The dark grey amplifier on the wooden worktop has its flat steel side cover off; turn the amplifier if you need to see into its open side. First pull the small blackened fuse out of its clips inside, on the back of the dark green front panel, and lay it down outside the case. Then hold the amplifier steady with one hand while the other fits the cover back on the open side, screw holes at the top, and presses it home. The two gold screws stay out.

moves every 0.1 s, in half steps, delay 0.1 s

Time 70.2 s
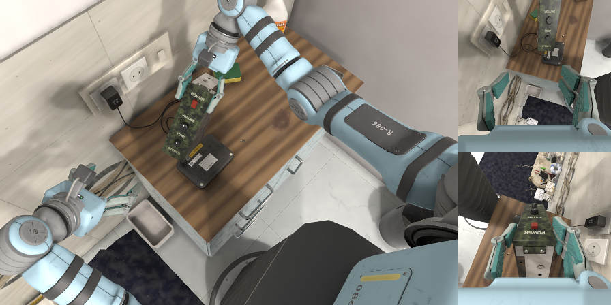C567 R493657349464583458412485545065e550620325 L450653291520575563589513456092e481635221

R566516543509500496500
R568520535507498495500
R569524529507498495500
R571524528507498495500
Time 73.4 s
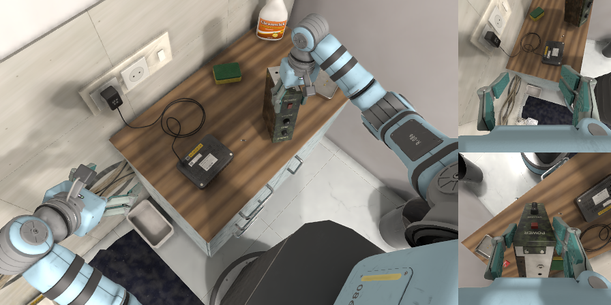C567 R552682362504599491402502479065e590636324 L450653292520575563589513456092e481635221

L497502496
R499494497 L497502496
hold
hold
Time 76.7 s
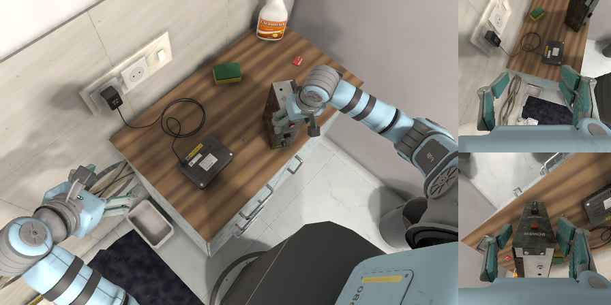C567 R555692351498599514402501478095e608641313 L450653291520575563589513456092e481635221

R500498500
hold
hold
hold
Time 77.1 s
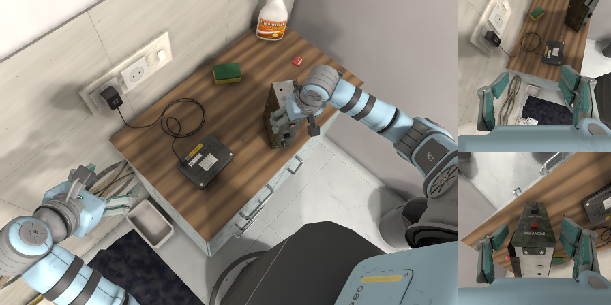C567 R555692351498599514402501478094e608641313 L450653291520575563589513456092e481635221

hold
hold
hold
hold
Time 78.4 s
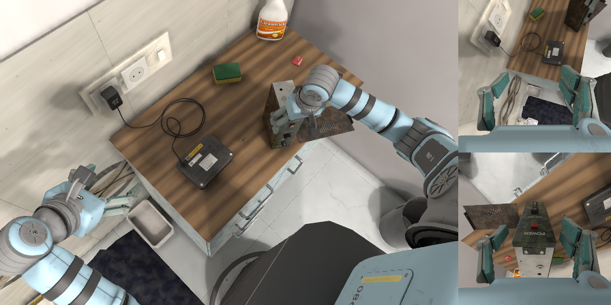C567 R555691351498599514402501478094e608641313 L450653291520575563589513456092e481635221

R500472496
R501460498
R510452507502502496500
R519448519506502492500
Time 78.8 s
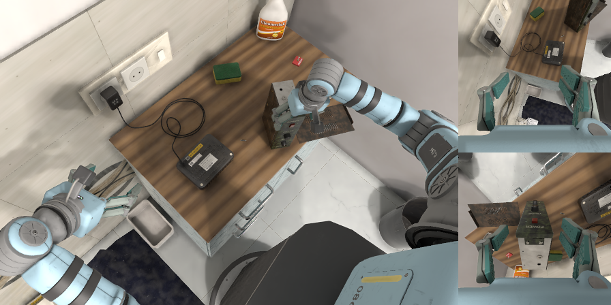C567 R556683351499599515402503478094e610636317 L450653291520575563589513456092e481635221

R532454534514506485500
R545462548520510479500
R560470562524514474500
R570480570528516472500
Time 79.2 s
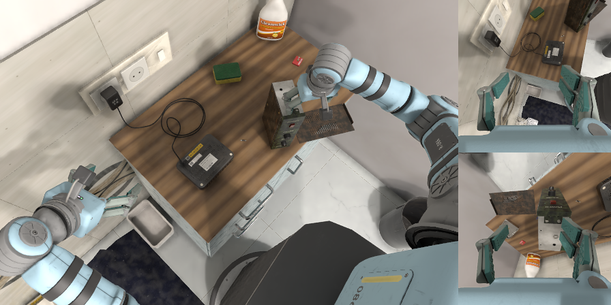C567 R566675361514595527403518486094e611631321 L450653291520575563589513456092e481635221

R575492568532518469500
R579504561534518468460
R581522553539516468460
R580538541541510469460
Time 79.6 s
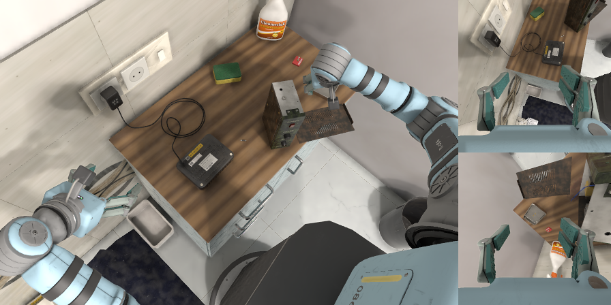C567 R582676375538581545409540506076e612634318 L450653291520575563589513456092e481635221

R574552527540502471460
R571562514537494472476
R566566503535486471500
R558564492533478467500
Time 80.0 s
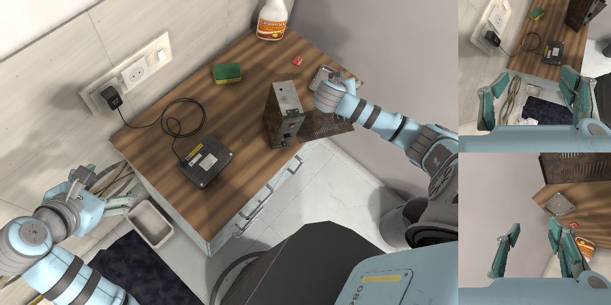C567 R598689379551556565418555517048e615644306 L450653291520575563589513456092e481635221

R548556482528472467500
R538548475523468465500
R526540471517468462500
R515536467512466459500
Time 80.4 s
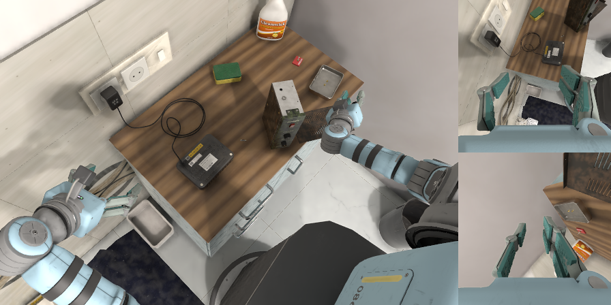C567 R606700375546530584432572512032e616651290 L450653291520575563589513456092e481635221

R505528464510466458500
R499520463509468457500
R494518463507468456500
R491516461504470457500
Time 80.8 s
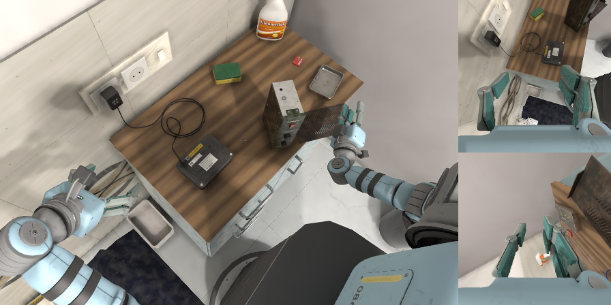C567 R606705368530510595457590504033e614655281 L450653291520575563589513456092e481635221

R489514456504472457500
R488514453502472456500
R489514456502474461500
R490512459501478467500
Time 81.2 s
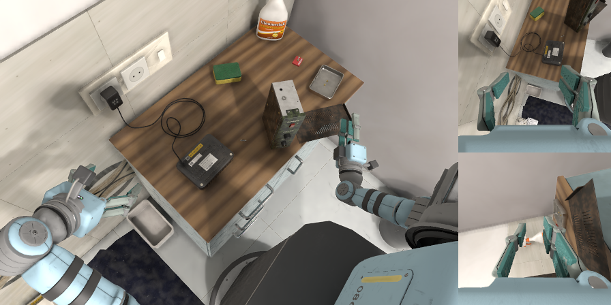C567 R604708358512501599487599500032e614656274 L450653291520575563589513456092e481635221

R494510468500484478500
R496506478500488487500
R497502492501494494500
hold
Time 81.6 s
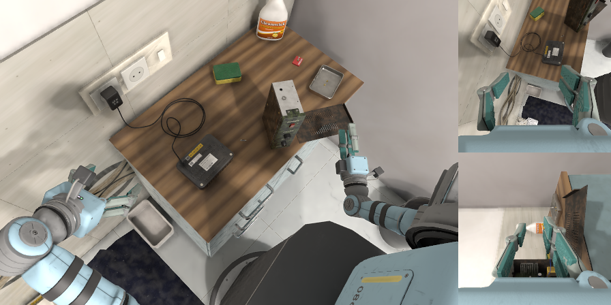C567 R603709353503500600500600500032e615656271 L450653291520575563589513456092e481635221

hold
hold
hold
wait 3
R499502502 L500504500
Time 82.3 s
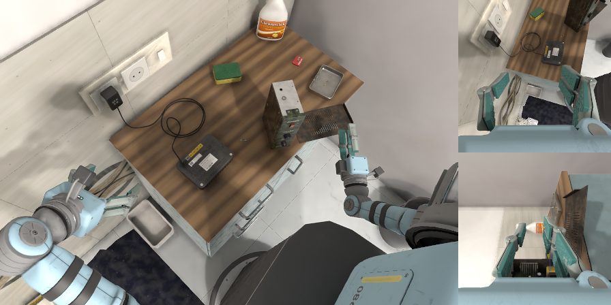C567 R603709353503500600500600500033e615656271 L450653291520575563589513456092e481635221

R499514502e499514502 L500514500e501516498
R500528500e501530498 L501528498e500530500
R500544500e500544500 L499542497e500544500
R500552500e492548503 L498550499e501548498
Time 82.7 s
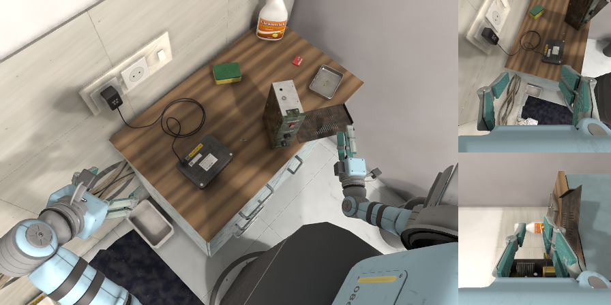C567 R603715353503500600500600500032e614662272 L450659291520575563589513456092e481641221

R500550500e492548503 L499550502e503546499
R500544500e497544501 L500544500e502544501
R500538500e503540499 L500536500e500540500
R501540498e500540500 L500538500e500540500
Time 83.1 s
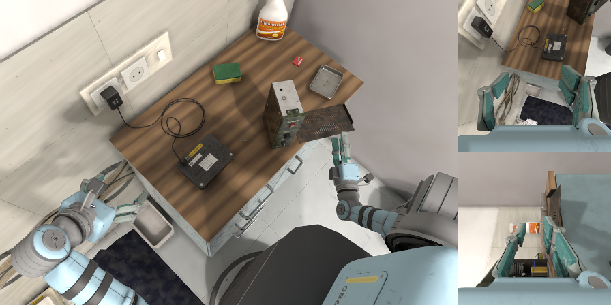C567 R603726353503500600500600500032e612672272 L450670291520575563589513456092e481651221

R501540498e503540499 L500538500e500540500
R500538500e504540497 L500538500e500542500
R500538500e503540499 L500540500e500542500
R500536500e506538497 L500536500e500540500
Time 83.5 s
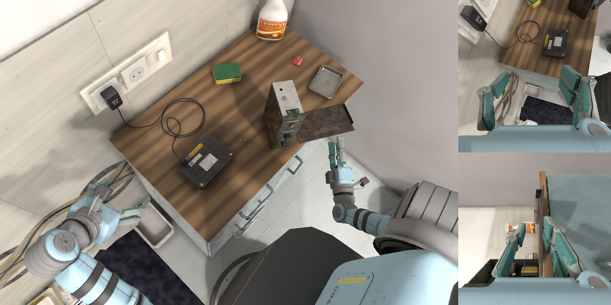C567 R603735353503500600499600500033e613681272 L450679291520575563589513456092e481660221

R500522500e514530494 L498522499e496532503
hold
L501500498
hold
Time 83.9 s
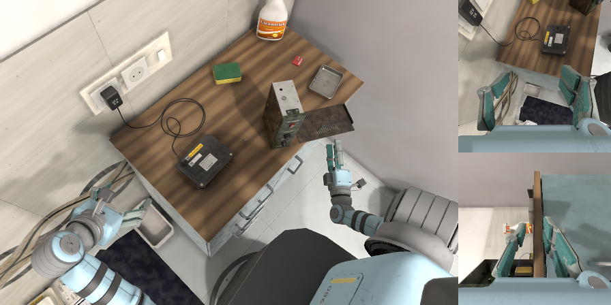C567 R603737353503500600500600500033e615684271 L449681291520575563589513456092e481664221

hold
R498502499
R500502500501500498492
R500500504
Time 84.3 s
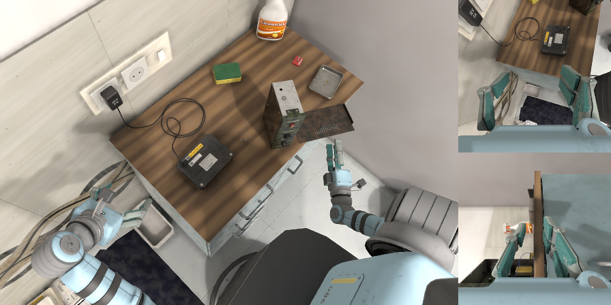C567 R603738353503500600500600500031e614684271 L450682291520575563589513456092e481664221

R501498512
R502498519
R501498525
R501498530
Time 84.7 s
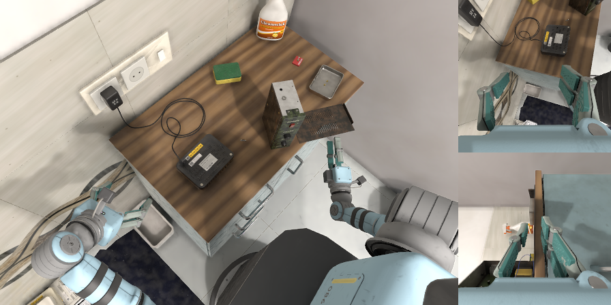C567 R603737357503499600500600501025e614684274 L450682291520575563589513456092e481664221

R501498532
R501500532
R501500528
R501500523
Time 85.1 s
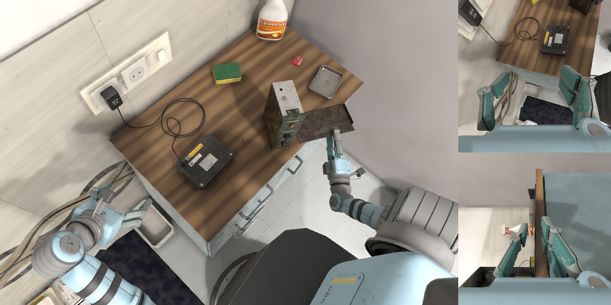C567 R603737364503499600500600501024e612685279 L450682291520575563589513456092e481664221

R500500518
R500500513
R501502507
hold
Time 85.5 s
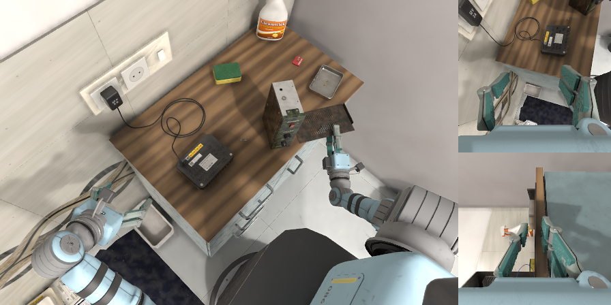C567 R603737368503499600500600501025e610685282 L450682291520575563589513456092e481664221

hold
hold
R501500498500500500476
hold
hold
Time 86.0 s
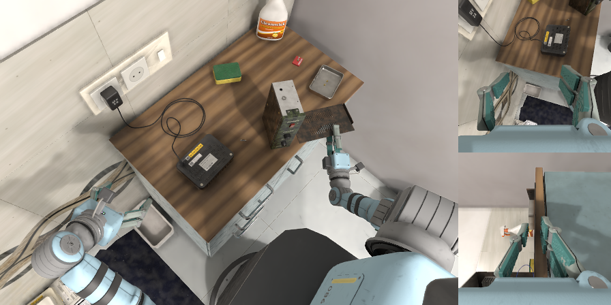C567 R603737367503500600500600500009e610685282 L450682291520575563589513456092e481664221

hold
hold
R500498500
hold
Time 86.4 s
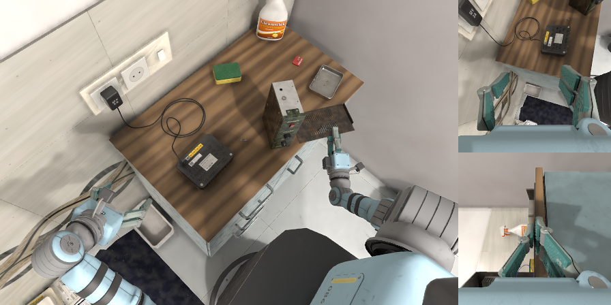C567 R603737367503500600500600500001e610685282 L450682291520575563589513456092e481664221

hold
R500494500
R502488501
R505478503
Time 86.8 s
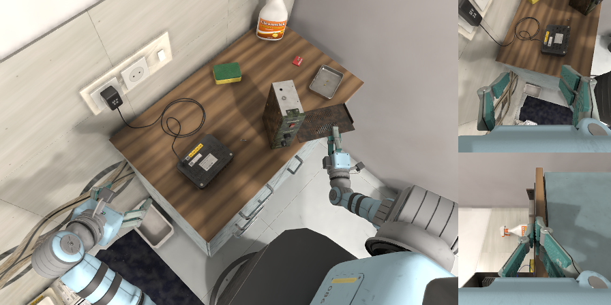C567 R604736368503500600500600500001e612684281 L450682291520575563589513456092e481664221

R507466504501500503500
R506450505503500508500
R503436511503500515500
R501422516505500525500
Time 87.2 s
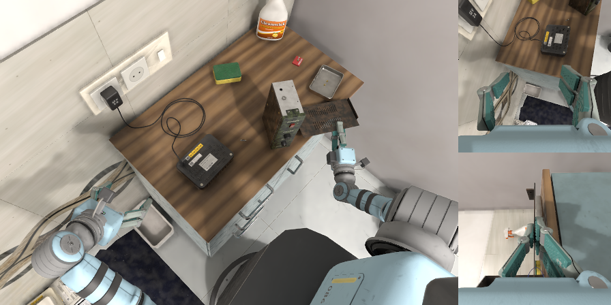C567 R605726369504501600494600499001e623678281 L450682291520575563589513456092e481664221

R496410521505502534500
R490402524505502539500
R483400525506500541500
R476402524508502542500
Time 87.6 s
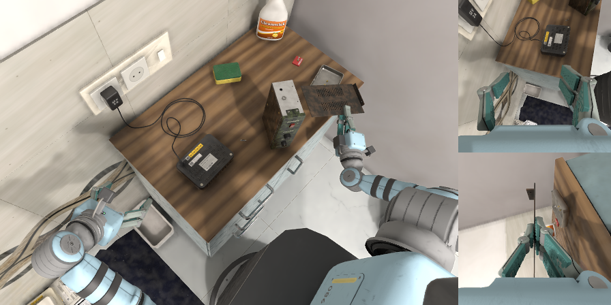C567 R603706374504502600467594500001e636665288 L450682291520575563589513456092e481664221

R469404525508502542500
R461404523506502541500 L501500498501502503500
R454406519506502541500 L501504498503508506528
R447414515505500539500 L503508499507516508500
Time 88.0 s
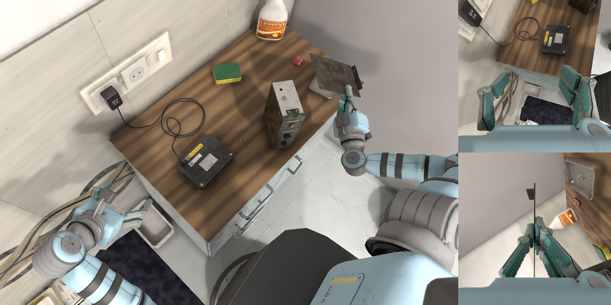C567 R594686378506503600439579501001e638650305 L450682291520575563587516453094e481664221

R441418514503500538500 L505510498510524512500
R432422510499498538500 L505514498511530517500
R426428504497496537500 L508516497514536521500
R419434501493496535500 L511518497516540522500
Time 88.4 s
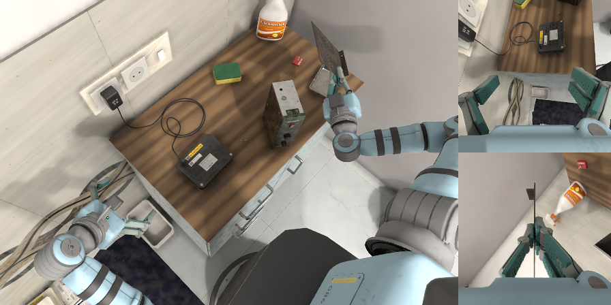C567 R580670380504508600419559498001e631639319 L451685291526572564571531437120e481665219

R419444496491494531500 L509518496518538523500
R411452490488490532500 L509518496519538523500
R407462484484486530500 L511516497518538523500
R404472477481482528500 L511518497518538523500
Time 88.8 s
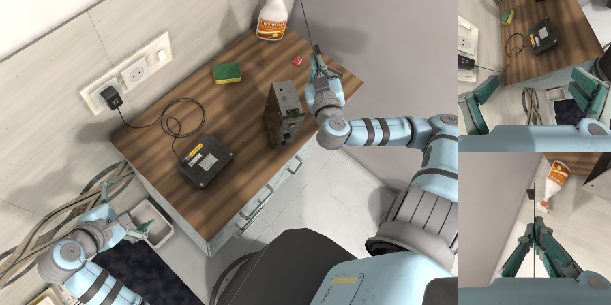C567 R561660378496520598408538488001e623652319 L454689291532569565543550425120e481667218

R400484471476480528500 L511518497519538523500
R400494467473478526500 L510518494522536523500
R401500460470476523500 L510518494522536523500
R406510456468474519500 L512518495522536523500
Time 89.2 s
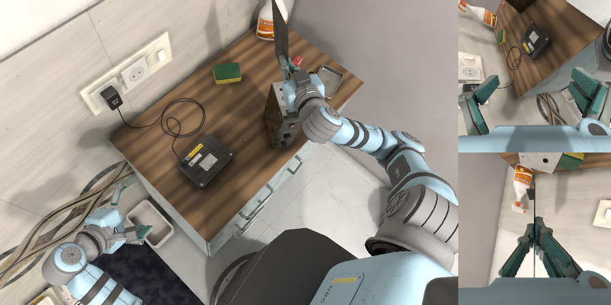C567 R540658371476538589407517468001e605668317 L456693290539565566511567427120e481668216

R408516451466474518500 L514518494522534523500
R410522447464474517500 L513518493524534524500
R416528445463476515500 L513516493524534524500
R418532440462476512500 L513518493524534524500
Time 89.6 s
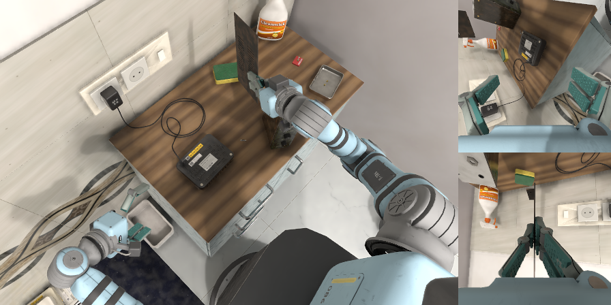C567 R521663359456557570414495450001e587674314 L459697289545561566480579441120e481669214

R422536437462478508500 L513518493524534524500
R427540436463480506500 L511516492526532524500
R429542432463480506500 L514516491527532523500
R434544428462482503500 L514518491527532523500
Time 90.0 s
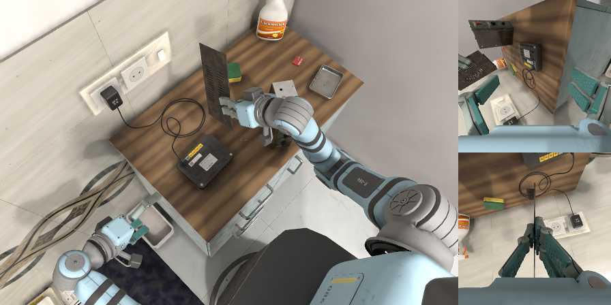C567 R505672345445571544423476441001e572678308 L462701287551556565453582466120e481669213

R438546428463484501500 L514518491527530523500
R442548425462484499500 L514516491525528522500
R445550424463486497500 L510512494520522517500
R447550423465486498500 L507508495514516512500
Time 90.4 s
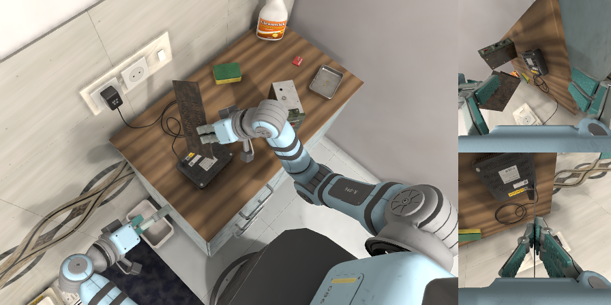C567 R492682329443580516429461441001e560680299 L464705286556553564436576493120e480670213

R450552422465486498500 L505504496509510509500
R453554422464486495500 L504502497504504505500
R454552423466488496500
R462546431470490498500 L500500500
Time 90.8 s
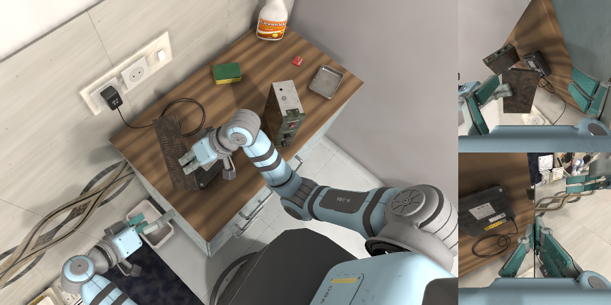C567 R482694313445583490433449446001e553680290 L465706285556552564433574499120e481670212

R467540438473490500500
R476530456480492499500
R486520470487496500500
R494510486493498501500
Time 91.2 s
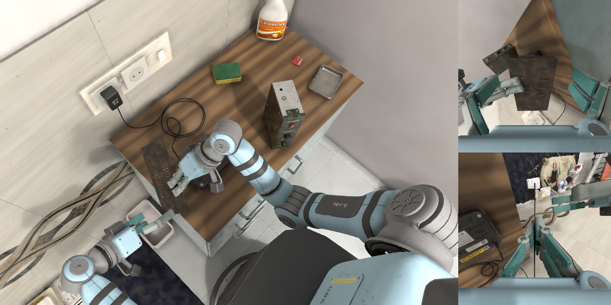C567 R476700303447581474436442450001e550680287 L465706285556552564433574499120e481670213

R498502495
hold
hold
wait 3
L501500503
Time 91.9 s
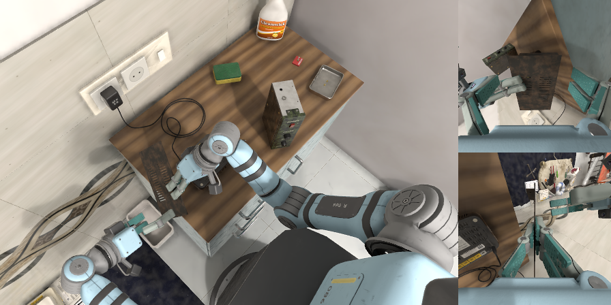C567 R476701302447580473436441451001e550680286 L465706285556552564433574499120e481670213

hold
hold
hold
L505504503
L511508506
